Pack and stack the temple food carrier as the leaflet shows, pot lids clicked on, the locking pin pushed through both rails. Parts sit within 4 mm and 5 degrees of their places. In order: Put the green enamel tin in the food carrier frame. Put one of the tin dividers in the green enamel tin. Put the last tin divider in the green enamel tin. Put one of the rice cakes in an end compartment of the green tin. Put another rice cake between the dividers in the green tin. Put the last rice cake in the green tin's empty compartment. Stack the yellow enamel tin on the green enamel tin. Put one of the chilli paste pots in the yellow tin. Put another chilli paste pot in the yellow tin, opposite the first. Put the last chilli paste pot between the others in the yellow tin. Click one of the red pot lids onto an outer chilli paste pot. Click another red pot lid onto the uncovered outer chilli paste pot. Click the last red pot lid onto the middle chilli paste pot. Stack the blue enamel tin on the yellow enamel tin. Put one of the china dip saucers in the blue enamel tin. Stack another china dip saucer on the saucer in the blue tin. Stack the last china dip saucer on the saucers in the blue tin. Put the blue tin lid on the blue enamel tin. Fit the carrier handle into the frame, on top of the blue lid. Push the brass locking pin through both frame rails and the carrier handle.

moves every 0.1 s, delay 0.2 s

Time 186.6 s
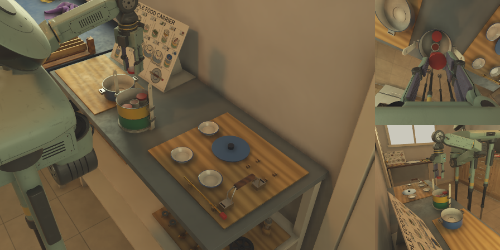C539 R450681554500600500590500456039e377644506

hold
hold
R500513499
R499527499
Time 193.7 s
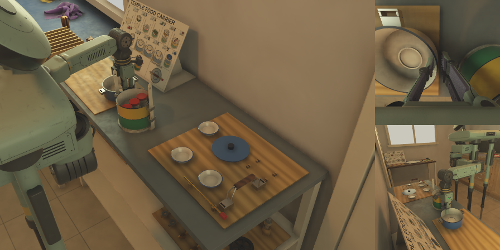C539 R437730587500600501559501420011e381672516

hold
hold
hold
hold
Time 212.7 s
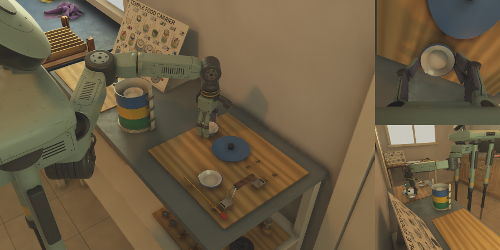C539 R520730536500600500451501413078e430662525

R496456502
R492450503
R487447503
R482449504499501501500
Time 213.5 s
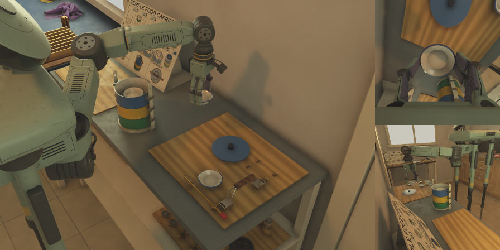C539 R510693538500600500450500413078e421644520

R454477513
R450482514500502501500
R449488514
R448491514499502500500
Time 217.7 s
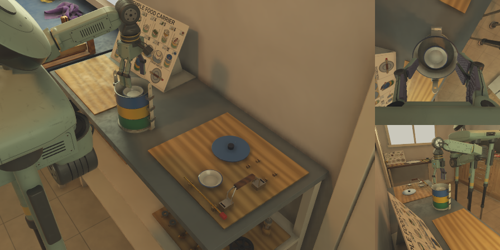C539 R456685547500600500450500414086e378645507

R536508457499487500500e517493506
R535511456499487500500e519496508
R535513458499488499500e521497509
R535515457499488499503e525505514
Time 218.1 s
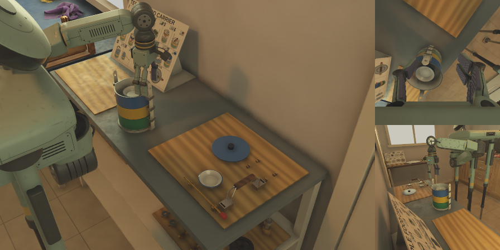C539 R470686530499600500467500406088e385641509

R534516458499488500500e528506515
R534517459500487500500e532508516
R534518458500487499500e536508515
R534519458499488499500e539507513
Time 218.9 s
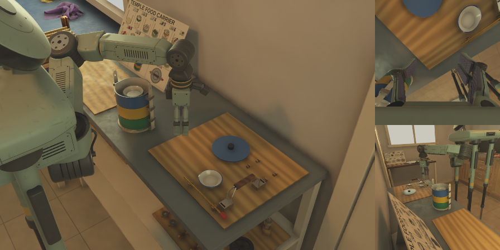C539 R499700494500600500503500400091e416646520

R531527462499489499500e547518505
R528532466499490499500e544518502
R525535470500491499500
R516532481500494499500
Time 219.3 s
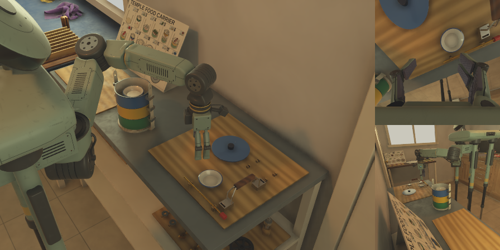C539 R513711478500600500519500402094e436651522

R508526490
R503515497499499499500
R501505500
hold
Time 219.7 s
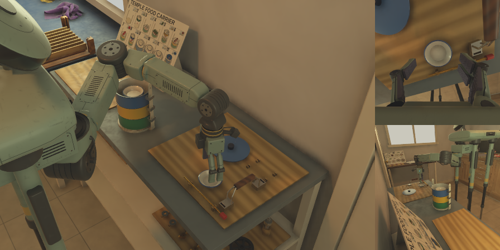C539 R519723471500600500526500404094e444654521

R500500500500500500500
R500502500
R500510501
R500518501501500500500
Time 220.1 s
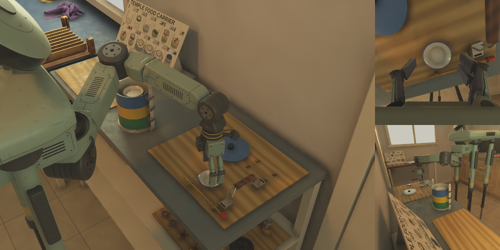C539 R519724471500600500527500404094e444654521

R500521500
R500517500
R500510500
hold
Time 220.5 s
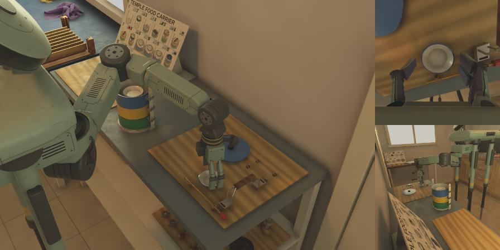C539 R519731471500600500527500404094e445657522

hold
R500499500500500500482
hold
hold
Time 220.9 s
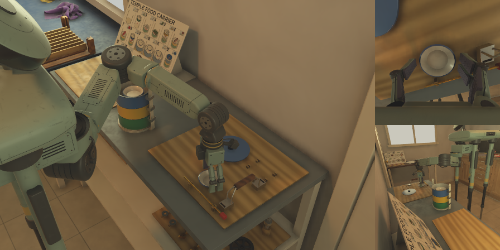C539 R519732471500600500527500404093e445658522

hold
hold
hold
hold
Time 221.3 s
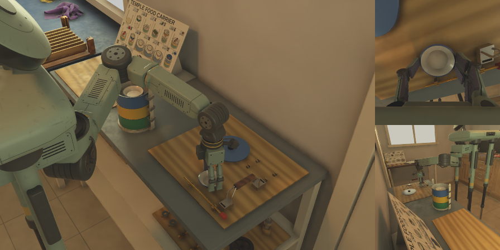C539 R519732471500600500527500404078e445658522

hold
R500492500
R499482501
R496473504
R493469509
R485465519500499500500
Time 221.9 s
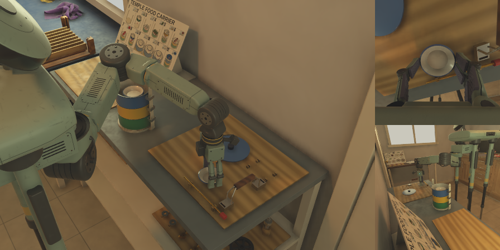C539 R518725472500600500527500404078e443654521

R478464527499498500500
R473465533499498500500
R472469535500498500500e456496501
R471472537500497501500
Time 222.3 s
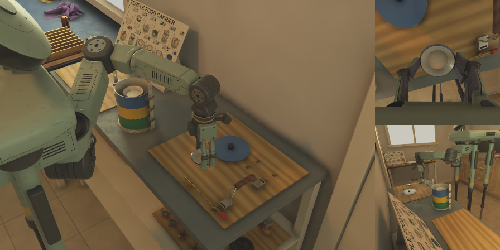C539 R510711482501600500529499404078e428649522

R470475537500497501500
R469475538
R469476538500498501500
R469477539500497501500
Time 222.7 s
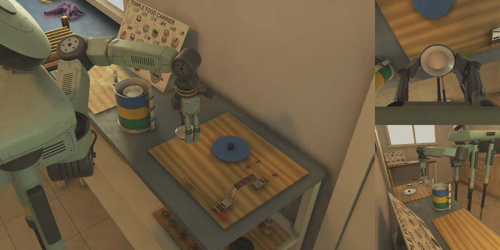C539 R497699497501600500532499405078e410648521

R468477539
R468477540501498500500
R468477540501497500500
R468478540500497501500
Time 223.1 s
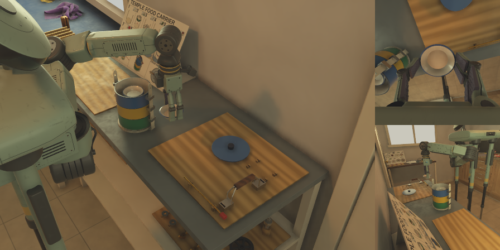C539 R484689513501600500535499406078e395648517

R468478540500497501500
R469480539e480487485
R468481540501498500500e482484484
R468483540501497500500
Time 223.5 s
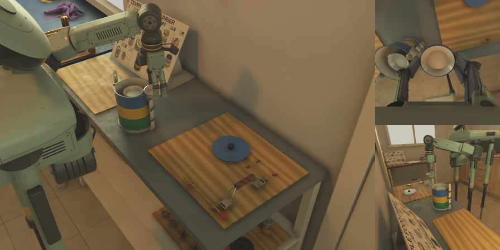C539 R470680530501600499539499408078e385646512

R467486541501497501500
R467494540500497501500
R470503537
R478513527
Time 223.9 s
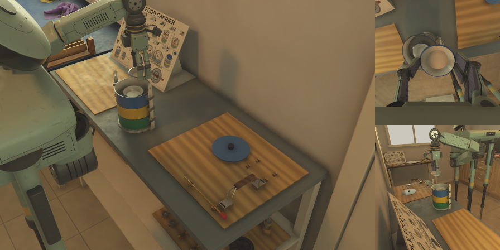C539 R456674547501600499542499409078e380645508

R489518514501499500500e493504497
R497513505e495499496
R499505501
hold
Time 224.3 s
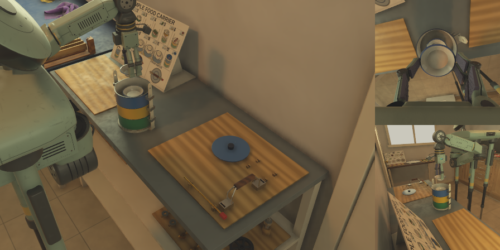C539 R450680554501600499544499410078e377647507

hold
R501512500501500501500
R500526500
R500536500
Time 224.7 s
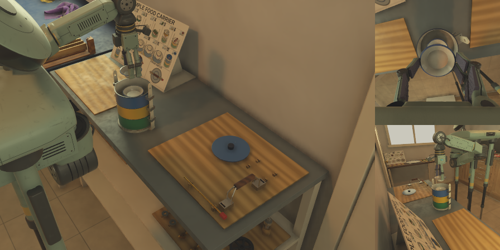C539 R450682554500600500544500410078e377648507

R500538501
R500531500
R500522500
R500514500
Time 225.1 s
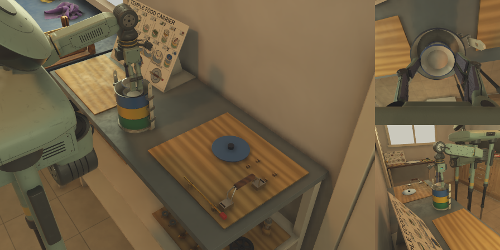C539 R450697554500600500543501410078e374655508

R500511500
R500506500
hold
hold
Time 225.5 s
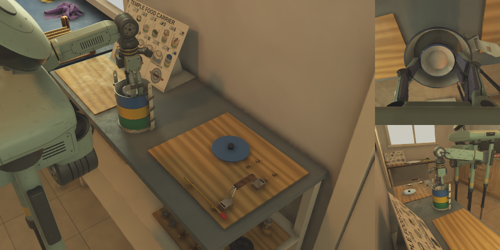C539 R450702554500600500544501410078e374657508

R500501500500500500506
hold
hold
hold
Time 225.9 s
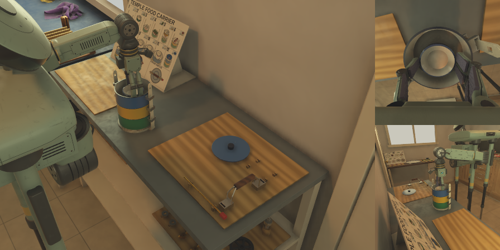C539 R450702554500600500544501410084e374657508

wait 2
R500490500
R500479500
R501473499
R501471499
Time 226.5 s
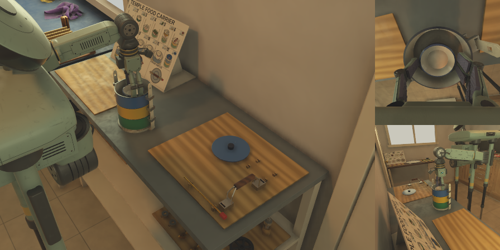C539 R450699555500600501544501410085e374655508

R507465497
R515461493499500500494
R529469485499499500500
R540483479500499500489
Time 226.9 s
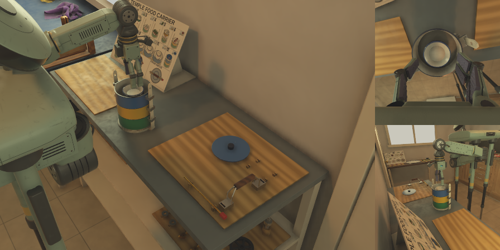C539 R452686554500600500544500410084e378648508

R546498477500499500500
R546509477500499500495
R545517477500498500500
R544521477500499499494
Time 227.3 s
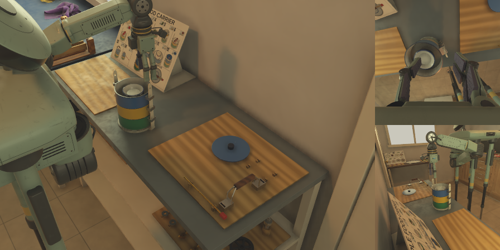C539 R468680545500600500545500411072e390643512

R542523479500499499500
R541524479500499499494
R543526479500499499500
R542526479500499500494
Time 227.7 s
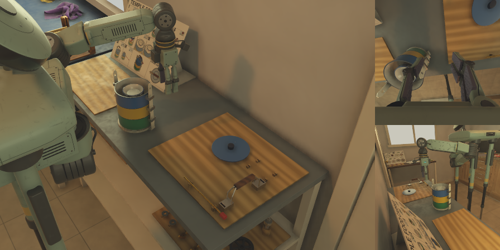C539 R487689536500600500547500412063e402644517

R541526479500499500500
R542526479500499499494
R542526479500499499500
R542527478500499499494
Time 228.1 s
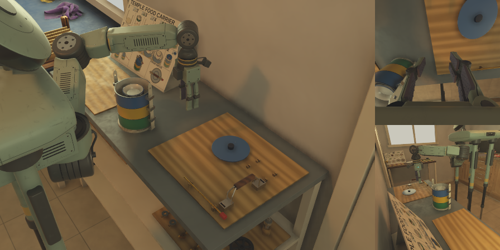C539 R505700527499600500548501412054e417647521

R542527478500499499500
R541526480500499499495
R540525480500499499500
R539524480500499499497
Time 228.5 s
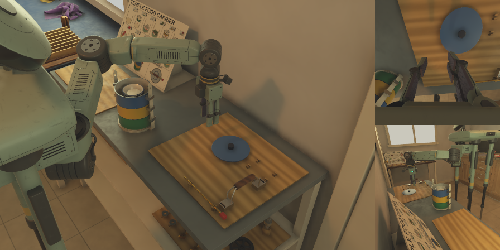C539 R522711518500600500549500413045e434652522

R531519485
R522513490500499499500
R511507495
hold
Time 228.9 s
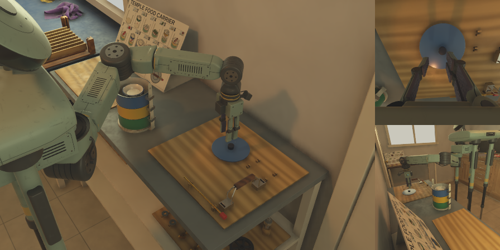C539 R537720511500600500551500414040e448656521

hold
hold
R499507500
R499514500
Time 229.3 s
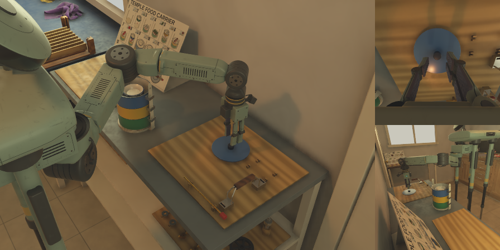C539 R539722510501600500551500414040e449656521

R499518500500500501500
R500517500
R500514500
R500511500
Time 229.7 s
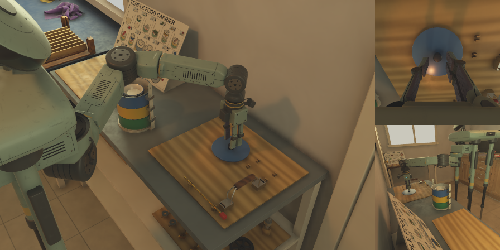C539 R539727510500600500551500414040e449659521

R500506500
hold
hold
R500500500500501500474
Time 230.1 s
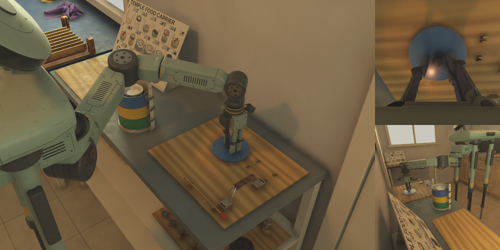C539 R539731510500600500551500414040e449661521

hold
R500500500500500500500
hold
hold
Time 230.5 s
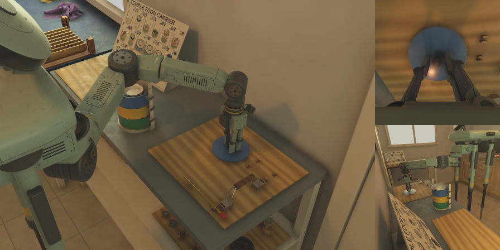C539 R539731510500600500550500414026e449661521

hold
hold
hold
hold
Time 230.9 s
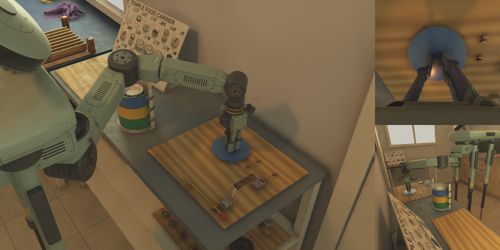C539 R539731510500600500551500414022e449661521

hold
R500491500
R500482500
R499472501
R496466502
R490458505
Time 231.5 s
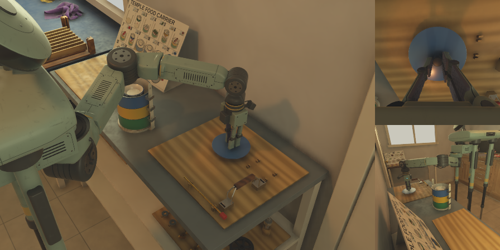C539 R539725510500600500551500414022e449658521

R483454509
R476455512500501500500
R470459515e470485501
R465464518
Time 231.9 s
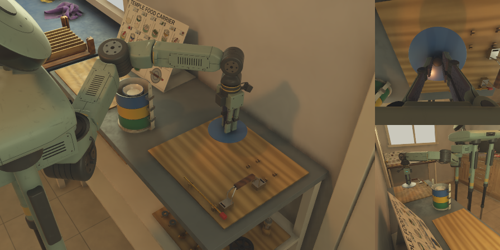C539 R532706514500600500550500413022e441649520

R462467520500501501500
R460471520
R458474521500501500500
R456477522499501500500
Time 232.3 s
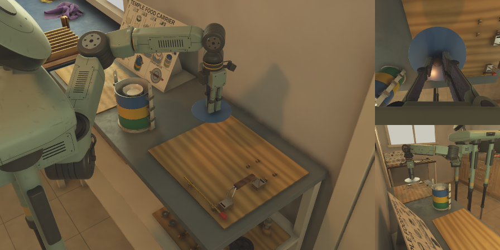C539 R516692521500600501549500413022e426643520

R455479523
R455480523500501501500
R455482523500502501500
R454483523
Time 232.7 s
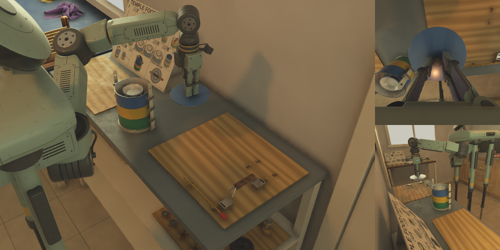C539 R497683531501600500548499412022e410641518

R454484524500501501500
R453485524
R454486524500501500500
R453489524500501500500
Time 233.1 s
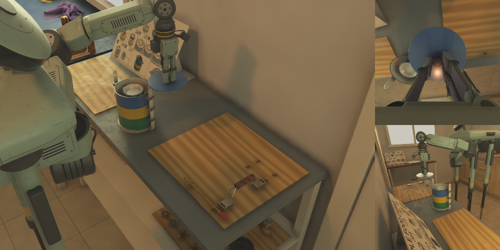C539 R478676540501600500546500411022e395641514

R452493524500501501500
R454500524500501501500
R458508522500501501500
R471516515
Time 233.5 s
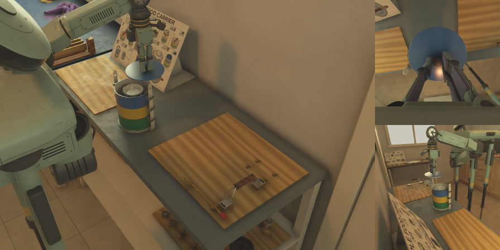C539 R458673550501600500545499410022e384643509

R485519507500501500500
R495513502
hold
R500500500
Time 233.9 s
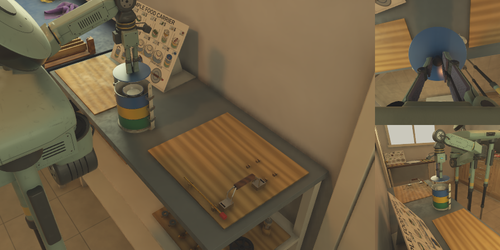C539 R450679554500600500543499410022e378648508

hold
R501501500
R501509500e497497497
R500519500501500501500e495495495
R499525500e494500496
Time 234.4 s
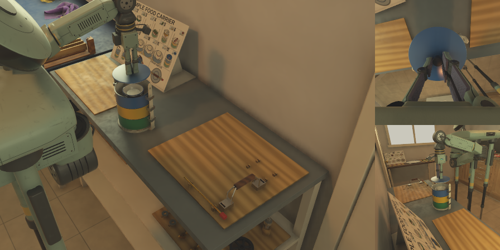C539 R450680554500600500543499410022e377648508

R500525500e494507499
R500519500e496509501
R500513500e497507501
R500510500e498506501
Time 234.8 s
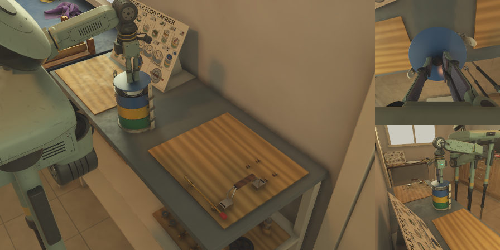C539 R450690554499600500543501410022e375649507

R500508500e498504500
R500505500e499502500
Re499499499
hold
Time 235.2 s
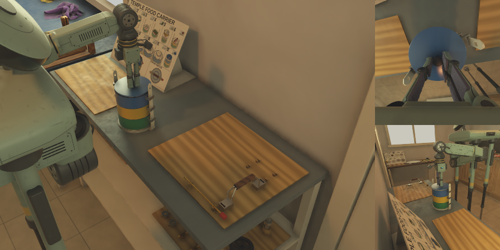C539 R450694554499600500543501410022e375651507

hold
R500501500500500500510
hold
R500500500
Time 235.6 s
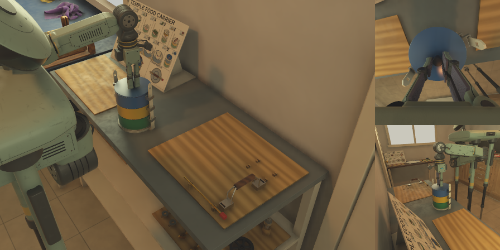C539 R450694554500600500543500410022e375651507

hold
hold
hold
R500490500
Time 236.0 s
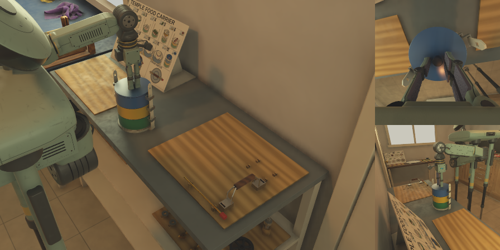C539 R450694554500600500543500410032e375651507

R501478499
R506467494
R513464487
R523472476500499500500
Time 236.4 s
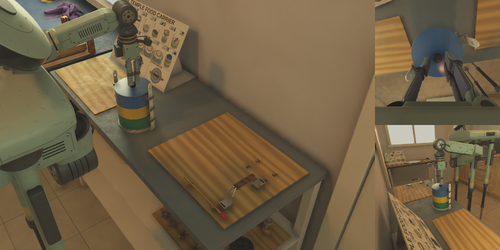C539 R451686553500600500543500410032e376647506

R533483466499498500500
R538495461499498500500e516496508
R538502460500497499503e517499509
R538508459500497499503
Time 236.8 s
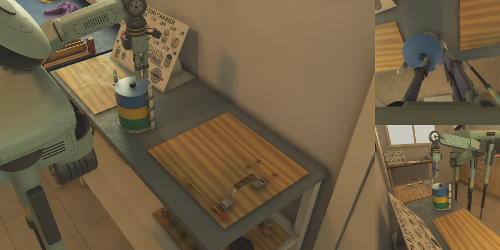C539 R463678541500600500545500411032e382641508

R538511460499498500500
R538514460499498500500
R537516461
R537516460500498499500e531509516
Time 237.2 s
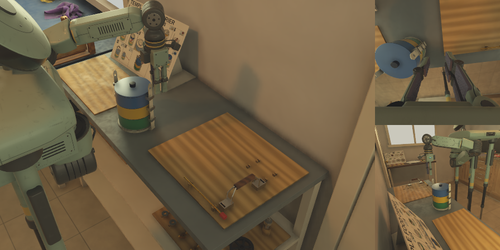C539 R479682524500600500549500413035e391639511

R538516461499497499500e535512517
R537517462e538506512
R536517461500498500500e542511513
R537516460500498500500e545511511
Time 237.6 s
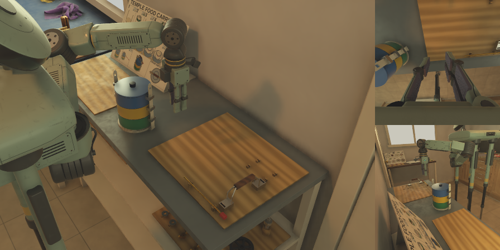C539 R495689508500600500551500414035e406641517

R537516462500498499500e545504505
R538516461500498499500e546501501
R537516461499498499503e551512502
R537516462499498500500e550515501
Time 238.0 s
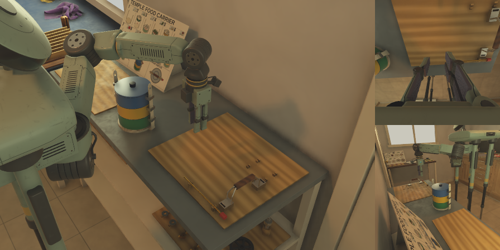C539 R511696491500600501554500416035e426643520

R537517461500497500500e551507494
R537516461500497499500e548502489
R537516460500498499500e548502486
R537516462500498499500e547503483
